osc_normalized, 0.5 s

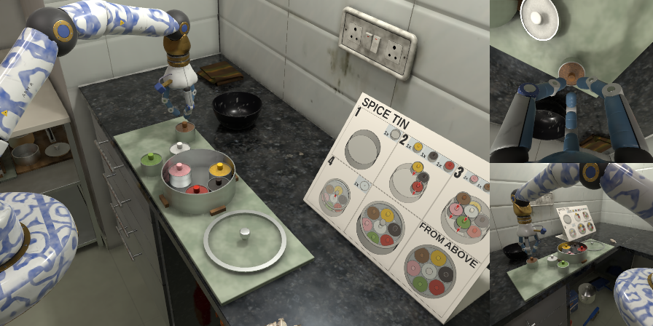R 609 244 104, 0 -1 -100, 0 100 -1, 20, tips 0 -18 146, 16 9 147, -16 9 147. Base. Camera 179 -788 766, 42 68 -61, 85 -52 0

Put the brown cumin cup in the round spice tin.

[-0.002, -0.004, -0.225, 0.000, 0.000, 0.000, 0.63, 0.000, -0.018, 0.000, 0.019, 0.010, 0.000, -0.018, 0.013, 0.000, 0.000, 0.000, 0.000]
